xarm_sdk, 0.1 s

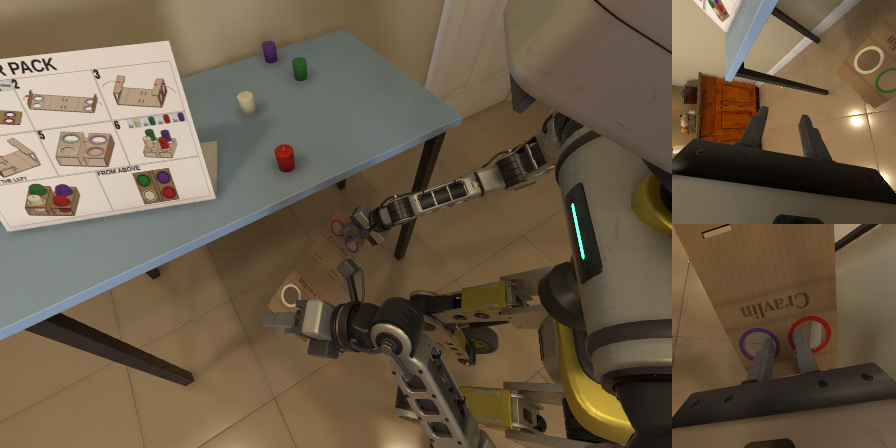R 427 -256 526, 67 5 -75, 72 -28 63, 28. L 454 118 806, 85 3 -52, -51 -15 -85, 44. Base. Camera 317 249 1336, 16 -55 -82, -97 -25 -2
right.set_servo_cartesian([426.8, -256.0, 525.8, 139.8, -12.7, 79.4])
right.set_gripper_position(214)
left.set_servo_cartesian([454.1, 117.7, 806.1, -121.7, -6.4, -83.9])
left.set_gripper_position(337)
base.move(0.0, 0.0, 0.0)

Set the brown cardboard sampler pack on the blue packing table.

right.set_servo_cartesian([452.4, -237.5, 543.3, 129.5, -13.5, 85.8])
right.set_gripper_position(163)
left.set_servo_cartesian([453.9, 107.6, 795.2, -127.9, -7.1, -81.1])
